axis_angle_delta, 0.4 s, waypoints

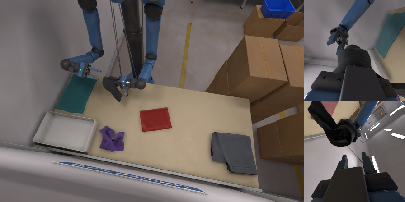R 472 -86 384, 12 99 -10, -86 15 48, 45. L 465 -27 312, 8 -100 0, 4 0 -100, 9. Base. Camera 955 367 1186, -41 -7 -91, -18 98 0

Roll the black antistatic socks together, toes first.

right position: 0.0 0.1 0.0; rotation: 0.01 -0.25 0.97 0.1
left position: 0.0 0.0 0.0; rotation: -0.01 -1.00 0.03 0.1; gripper: 0.6
base: 0.0 0.0 0.0
